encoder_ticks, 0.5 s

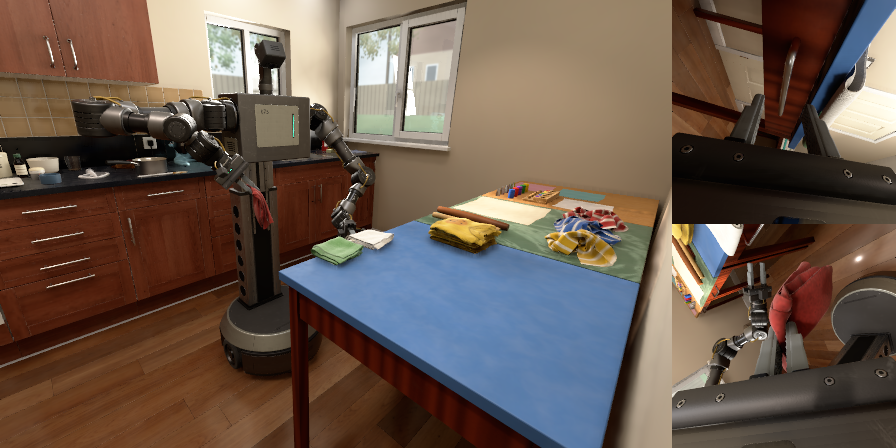R joints 85 82 -93 140 -42 6 -16, 368 -263 1018, 21 67 -71, -21 -68 -71, 7. L joints 37 26 -110 84 57 -19 -40, 533 78 771, 86 -48 -18, 15 -9 98, 45. Torso joints 769. Base. Camera 1320 -784 1266, -68 65 -33, 69 73 2
3010,2982,993,3637,1568,2116,1869,7,2468,2343,799,3005,2695,1827,1589,45,769,0,0,2048

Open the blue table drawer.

3013,2981,995,3638,1564,2117,1872,0,2480,2316,804,2932,2680,1852,1638,45,768,0,0,2048
